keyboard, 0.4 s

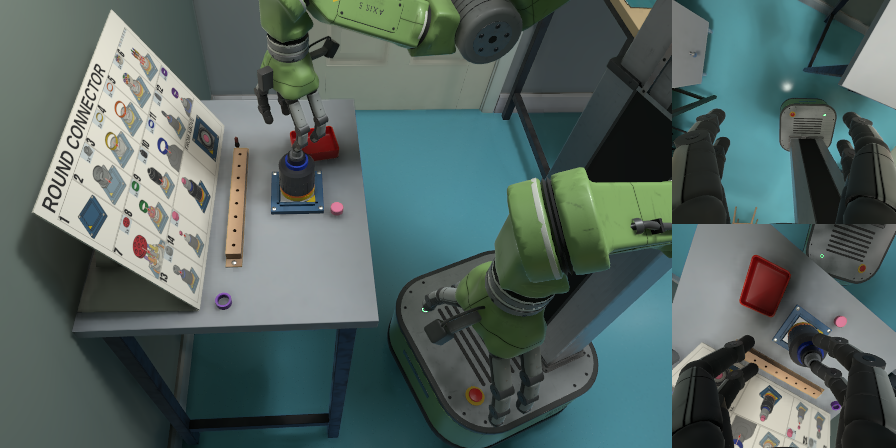R -51 619 648, 0 100 0, 63 0 -77, 64, tips 18 -40 147, 18 40 147, -18 40 147, -18 -40 146. L 185 573 235, 0 100 0, -40 0 92, 126, tips 18 74 147, 18 -74 147, -18 -74 147, -18 74 147. Base. Camera 749, 3 81 58, 100 -4 0

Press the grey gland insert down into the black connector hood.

R> d1 f6 w2
